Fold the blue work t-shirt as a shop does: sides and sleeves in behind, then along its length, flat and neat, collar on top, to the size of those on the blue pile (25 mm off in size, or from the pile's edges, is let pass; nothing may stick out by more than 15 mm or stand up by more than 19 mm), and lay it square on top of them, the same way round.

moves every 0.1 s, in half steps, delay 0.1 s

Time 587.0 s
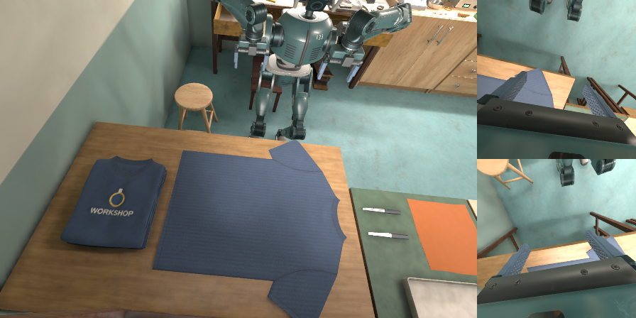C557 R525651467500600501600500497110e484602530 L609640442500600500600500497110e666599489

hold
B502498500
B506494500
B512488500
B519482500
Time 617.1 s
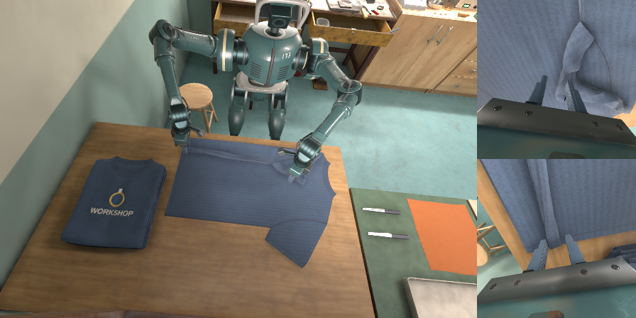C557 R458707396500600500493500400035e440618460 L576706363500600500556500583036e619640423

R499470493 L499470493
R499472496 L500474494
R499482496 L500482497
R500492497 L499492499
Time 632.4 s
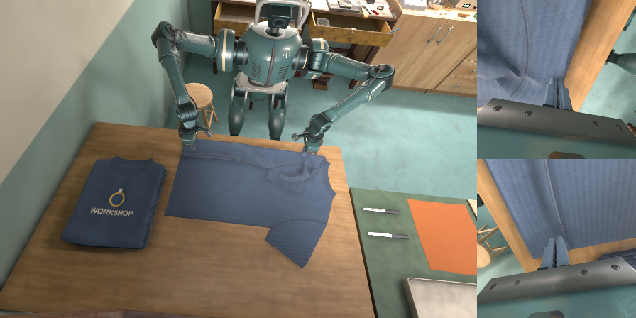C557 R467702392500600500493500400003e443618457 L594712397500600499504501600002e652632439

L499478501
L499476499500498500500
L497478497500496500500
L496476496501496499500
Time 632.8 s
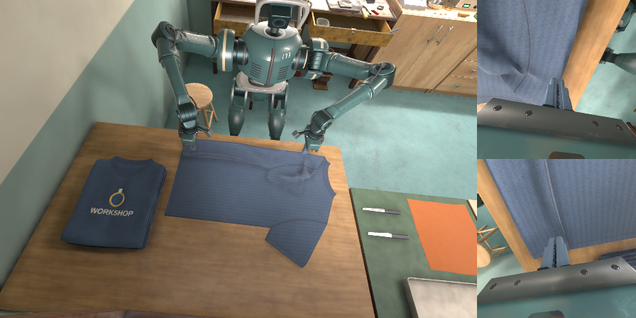C557 R467702392500600500493500400003e443618457 L594707398500600499503501600002e652630440

L492474494500496500500
L488472490500494500500
L488472487
L485470487500496500500
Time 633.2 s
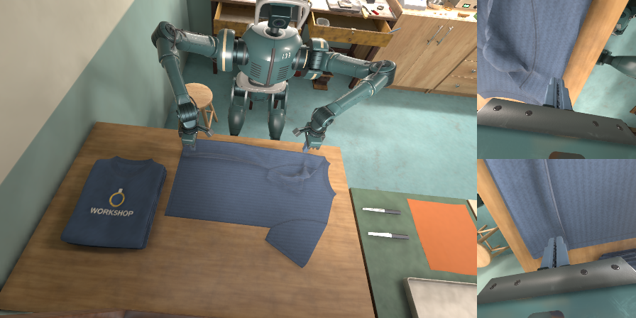C557 R467702392500600500493500400003e443618457 L593702397500600499500501600002e650628439

L485468484500496500500
L481466482500496500500
L481468482500496500500
L488480490e485486495
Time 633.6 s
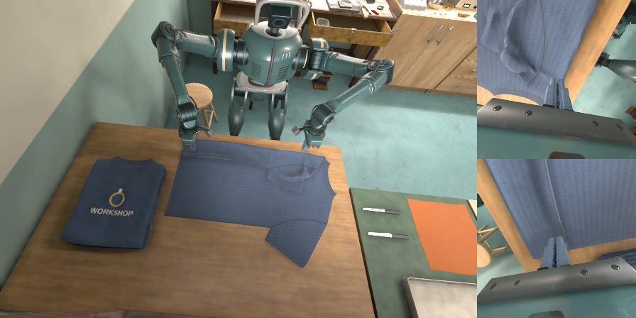C557 R467702392500600500493500400003e443618457 L589695393500600500497500600002e646625438

L496494496500498500500
hold
hold
L506506497500486500540
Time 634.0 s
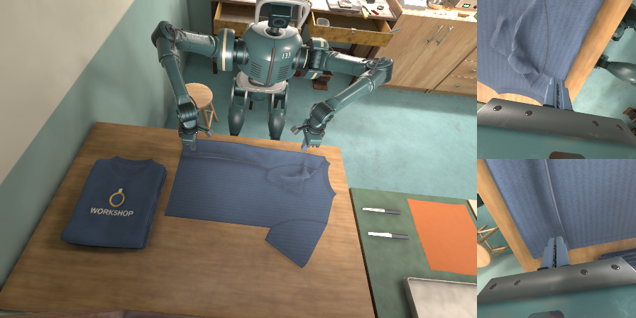C557 R467702392500600500493500400003e443617456 L587692391500600500495500600002e644624437

L511512495500470500540
L514514495500464500540
L511514495500464500540
L510514496500464500540
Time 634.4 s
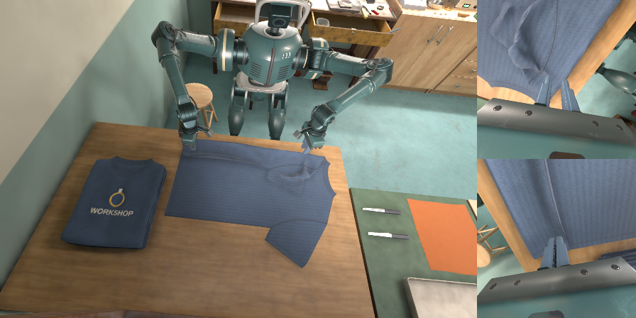C557 R467702392500600500494500400003e443617456 L589694390500600500478500597024e645624437

L510514496500464500540
L510512496500466500540
L510512496500466500539
L510514496500464500500e500496503
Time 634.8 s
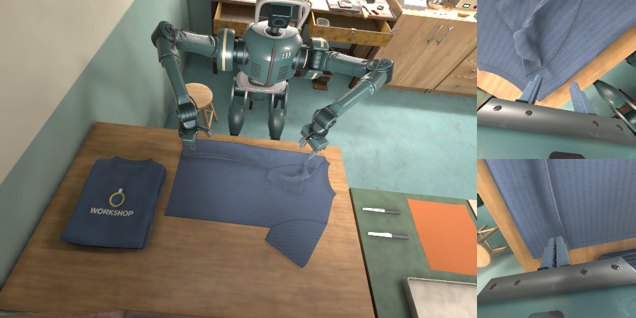C557 R467702392500600500494500400003e443617456 L591697390500600500455500589055e646625437

L509514497500464500500
L506512497499466501500
L506514497500466500500
L506514497500466500500
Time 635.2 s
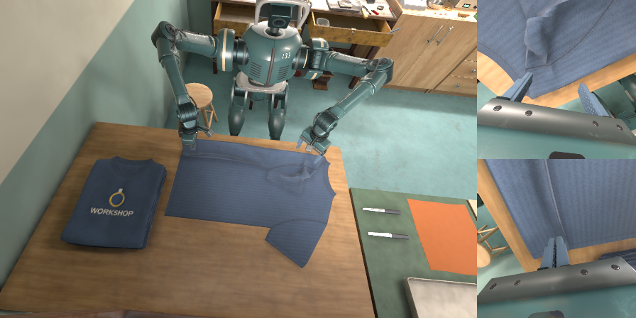C557 R467702392500600500494500400003e443617457 L593700389500600500431500572090e646625438

L504514499500464500500
L506514500500464500500
L504514499500466500500e506514497
L501514499500466500500e509518497
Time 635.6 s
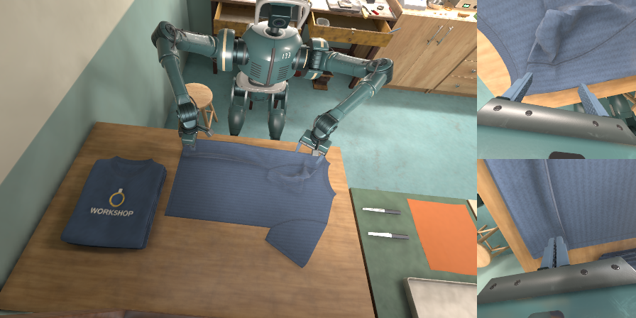C557 R467702392500600500493500400003e443617457 L594703389500600500414500551090e646625437

L501514499500464500500e503510497
L503514500500464500500e499500499
L501514499500468500500
L500512500500482500500
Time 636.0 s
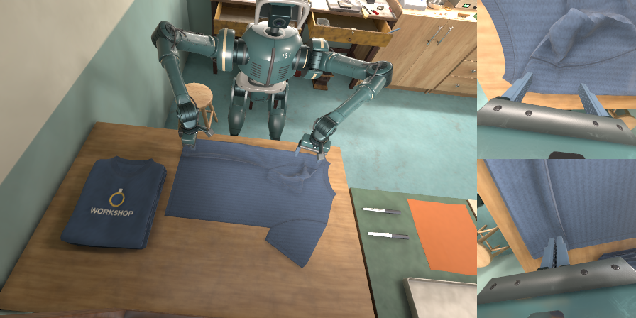C557 R467702392500600500493500400003e443617457 L595706388500600500403500526090e647627437

L500514500500494500500
L499514501
L500512503
hold
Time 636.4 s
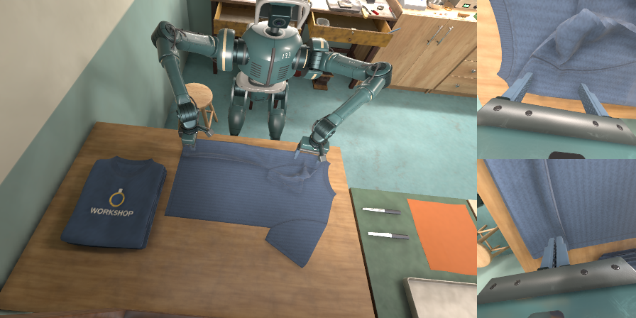C557 R467702392500600500493500400003e443617457 L595709388500600500402500518090e646628436

L500502500
hold
L500500500
hold
L500504500
L500506500e504512499
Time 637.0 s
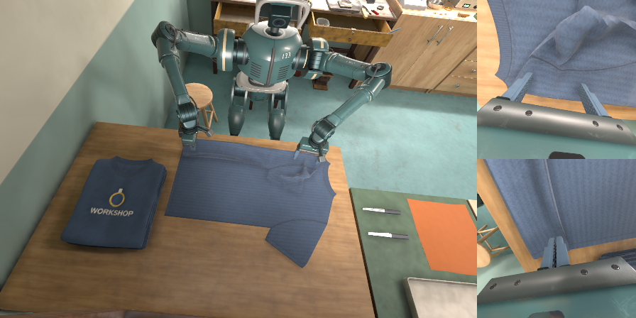C557 R467702392500600500493500400003e443617457 L595710389500600500402500518090e646629436

L500508500e506518497
L500506500e506516497
L500506500e503510497
L500508500
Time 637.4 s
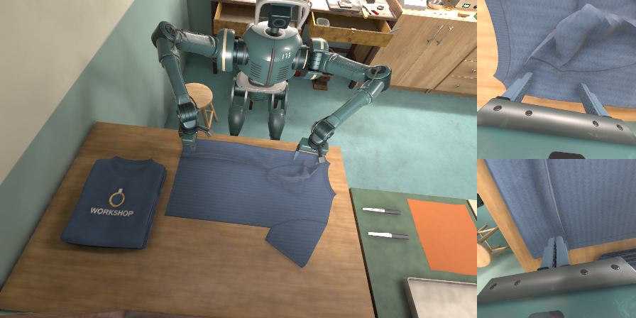C557 R467702392500600500494500400003e443617457 L595711389500600500402500518090e647631436

L500508500
L500506500499498499500
L500504500
L500502500500500500500
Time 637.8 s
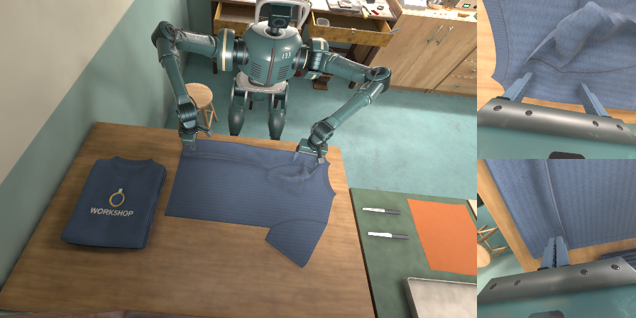C557 R467702392500600500493500400003e443617457 L595713389500600500402500518090e647632435

hold
L500500500
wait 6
L500500503
L501500504
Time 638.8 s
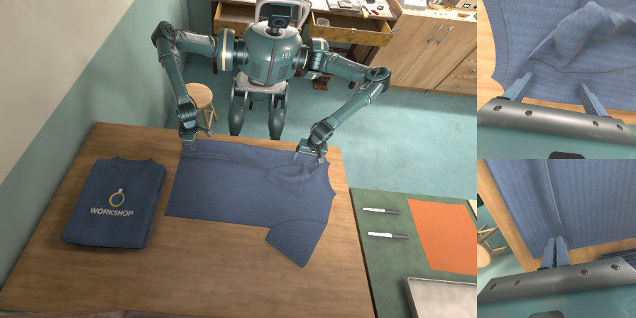C557 R467702392500600500493500400003e443617457 L595713389500600500402500517090e647632435

L503500506
L503500509
L504500510
L504500510
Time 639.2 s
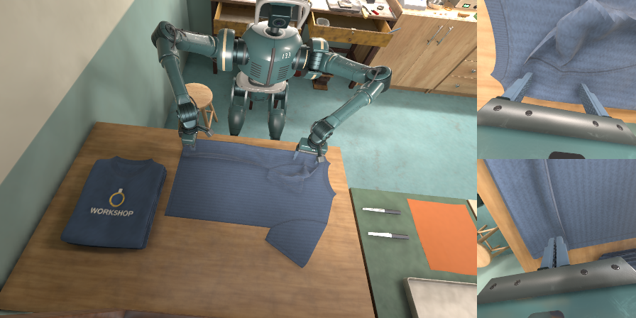C557 R467702392500600500493500400003e443617457 L595713390500600500402500517090e648632436

L503500509
L501500510
L502500511
L504500513
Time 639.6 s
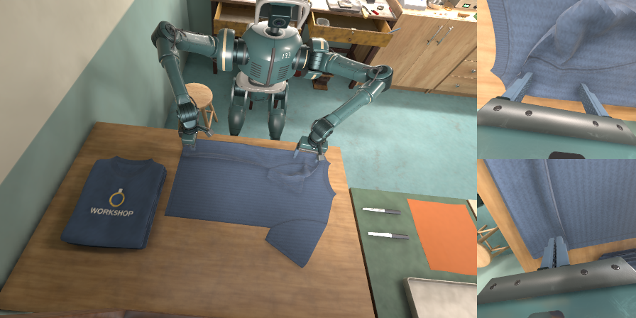C557 R467702392500600500493500400003e443617457 L596713392500600500402500517090e650632437

L505500511
L505500511
L504500516
L504500516
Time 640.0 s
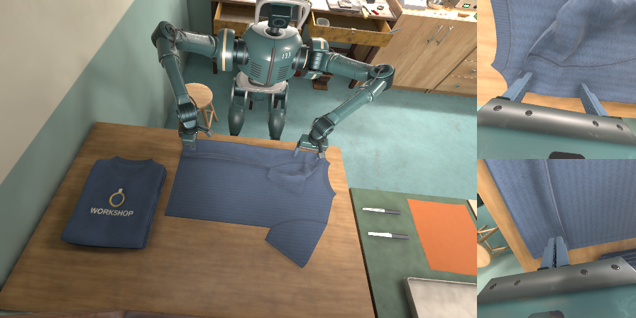C557 R467702392500600500493500400003e443617457 L597713395500600500402500517090e651632438

L504500516
L505500514
L503500509
hold
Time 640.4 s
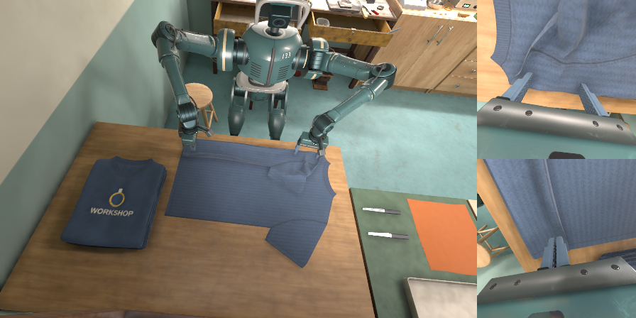C557 R467702392500600500493500400003e443617457 L598713398500600500402500517090e653631440

hold
hold
L503500503501502499508
L505502506
L507502507
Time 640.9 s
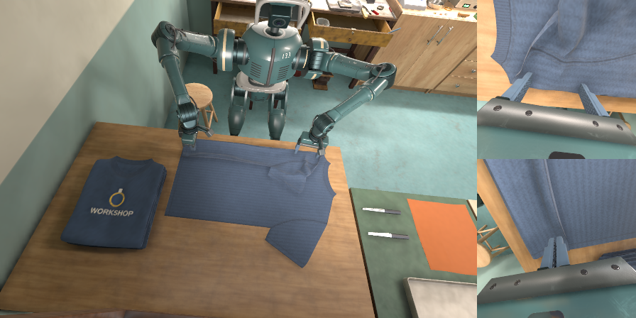C557 R467702392500600500493500400003e443617457 L598713399500600500402500518090e654631440

L507500507500500500509
L507500507
L505500509
L504500507
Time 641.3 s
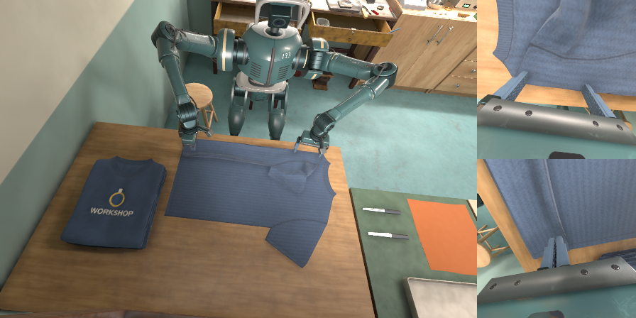C557 R467702392500600500494500400003e443617457 L599713400501600500402500518106e655631441

L504500504
L503496503
L501488501
L500480500
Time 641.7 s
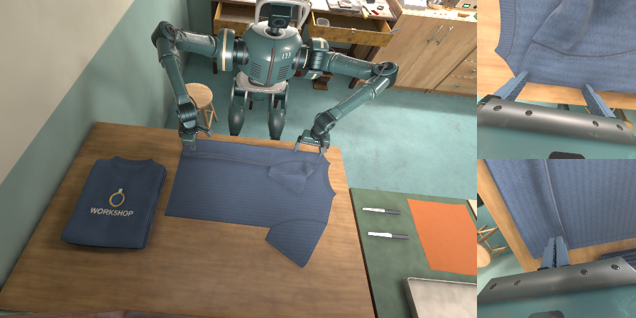C557 R467702392500600500493500400003e443617457 L600712401501600501402500518106e656631442

L500474500500502500490
L499474499500510500460
L497474497500520500460
L496474493500524500460
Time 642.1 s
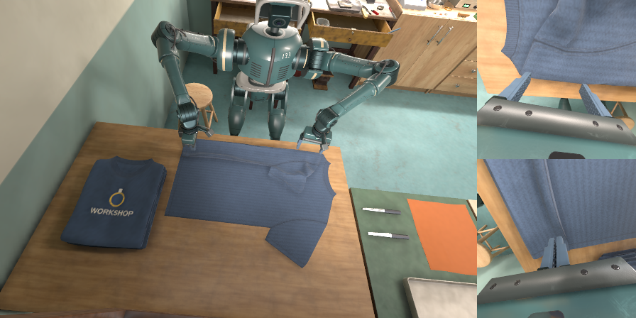C557 R467702392500600500493500400003e443617457 L600707401500600500403500523091e657630444

L493474490500524500460
L491472487500524500460
L489472485500524500463e487486495
L486470483500524500500
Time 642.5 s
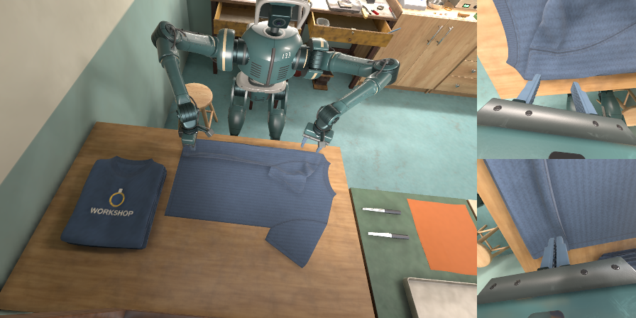C557 R467702392500600500493500400003e443617457 L598701399500600500409500541055e656628443

L487470480500524500500
L484468477500524500500
L482468475500524500500
L480466472500524500500
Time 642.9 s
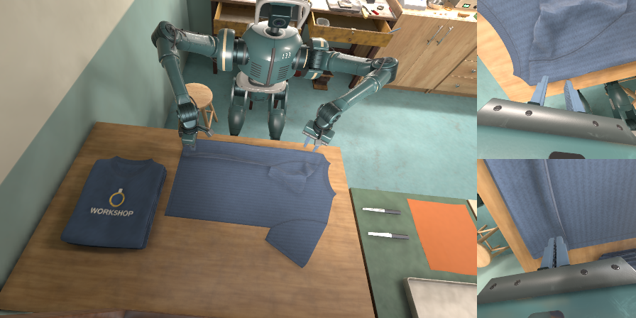C557 R467702392500600500493500400003e443617456 L596695395501600500416500555032e652626441

L481466471500524500500
L478464468501524501500
L478466468500522500500
L485480481500514500500
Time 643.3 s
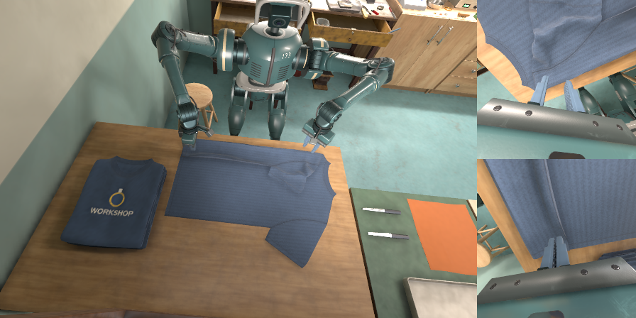C557 R467702392500600500494500400003e443617456 L591686388500600501429500571032e646624438

hold
hold
hold
R501486499500500500525
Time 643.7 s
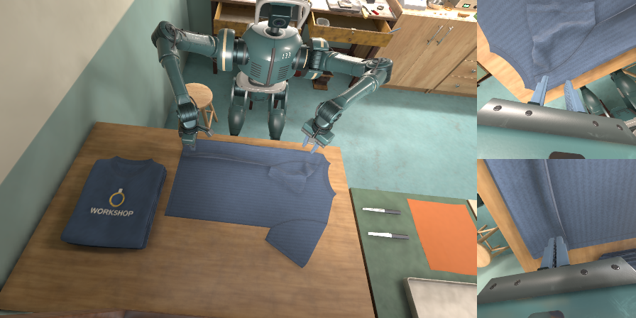C557 R467702392500600500494500400003e443617456 L589685386500600501432500574032e644624437

R503468497500498500500
R504454496500496500500e493498510
R504446496500496500500e491500511
R504440496e498490510
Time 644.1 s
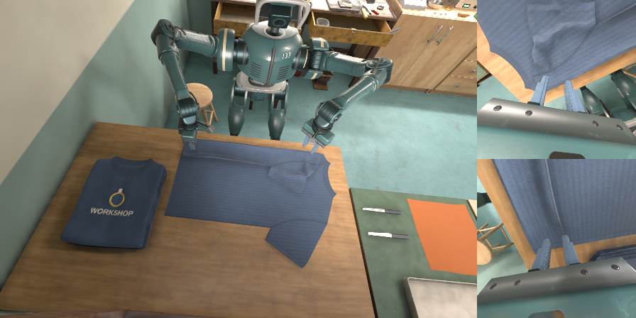C557 R468695391500600500495500400027e442616458 L589685386500600500432500574032e644624437

R506436495500496500500
R506438495
R504444496500496500500 L500500500
R506452497e503496503
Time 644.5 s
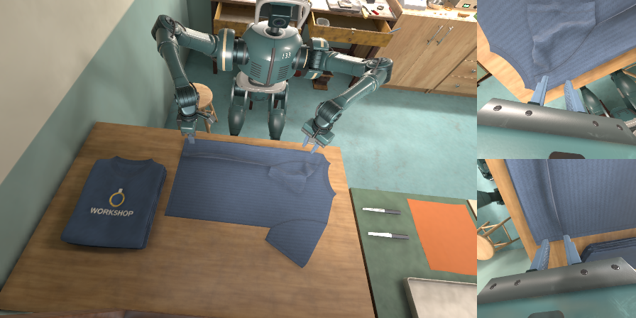C557 R469681390500600500498500400028e443613459 L589685386500600500432500574032e644624437

R503462497500498500500e497506500
R500482497e496506498
hold
R500500500
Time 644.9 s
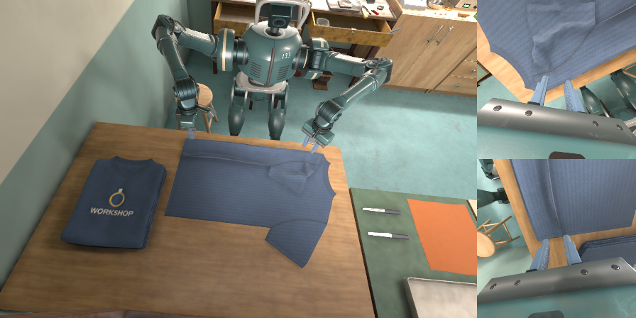C557 R469675390500600500499500400028e443613460 L589685386500600500432500574032e644624437

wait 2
R499500501
R494496503500502500500
R487492504499504499500
R480490505497506500500
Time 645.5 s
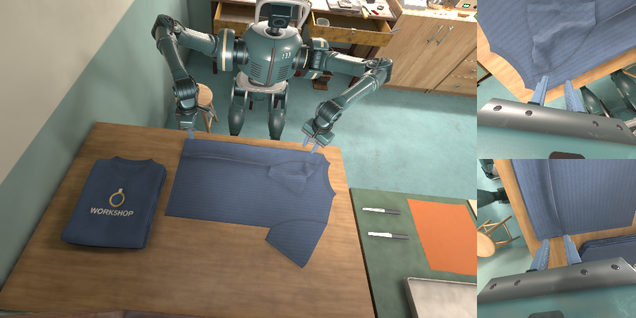C557 R469674390500600500499500400028e443613460 L589685386500600500432500574032e644624437

R474486508497508500500
R469484510499508499500e488492525
R461480514497510497500e485490531
R457478518494514497500e482492536
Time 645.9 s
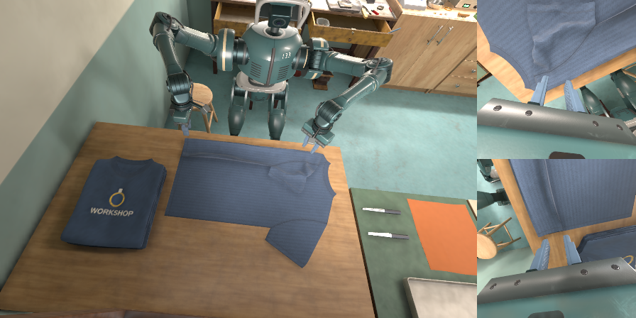C557 R464671392501600498494498400028e440612464 L589685386500600500432500574032e644624437

R455478523496514496500e477496540
R452478525495516494500e477498543
R450478528496516493500e476500547
R448480532495516491500e473506550
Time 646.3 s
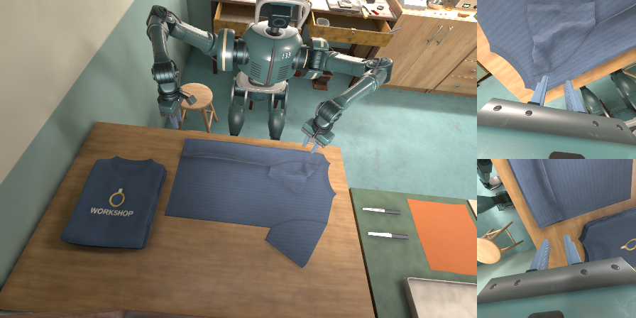C557 R454667396504600494482495402028e435611473 L589685386500600500432500574032e644624437

R448484535495518489500e473508553
R449488539496518487500e471514554
R453490541495518486500e471520554
R459496541495518483500e470526556
